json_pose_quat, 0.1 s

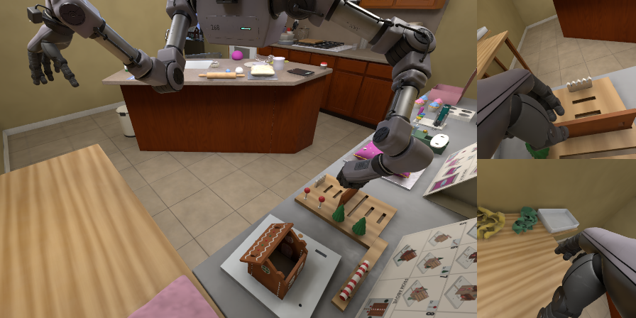R 550 -274 458, 9 2 -100, 24 -97 0, 96, tips 15 -12 123, 26 105 124, 5 106 125, -16 106 122, -40 102 103. L 170 508 122, -23 6 -97, 7 100 4, 16, tips 15 -31 124, 22 -62 125, 5 -62 125, -11 -40 66, -27 -38 59. Base. Camera 855 456 630, -71 -40 -57, -48 88 -1
{"right": {"position": [0.550, -0.274, 0.458], "rotation": [0.006, -0.992, -0.118, -0.044], "gripper": 0.096, "thumb": [0.015, -0.012, 0.123], "index": [0.026, 0.105, 0.124], "middle": [0.005, 0.106, 0.125], "ring": [-0.016, 0.106, 0.122], "little": [-0.040, 0.102, 0.103]}, "left": {"position": [0.170, 0.508, 0.122], "rotation": [0.119, -0.031, -0.992, -0.026], "gripper": 0.016, "thumb": [0.015, -0.031, 0.124], "index": [0.022, -0.062, 0.125], "middle": [0.005, -0.062, 0.125], "ring": [-0.011, -0.040, 0.066], "little": [-0.027, -0.038, 0.059]}, "base": [0.000, 0.000, 0.000]}

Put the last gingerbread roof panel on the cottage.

{"left": {"position": [0.147, 0.512, 0.123], "rotation": [0.084, -0.105, -0.991, -0.021], "thumb": [0.015, -0.031, 0.125], "index": [0.021, -0.063, 0.125], "little": [-0.027, -0.037, 0.060]}}
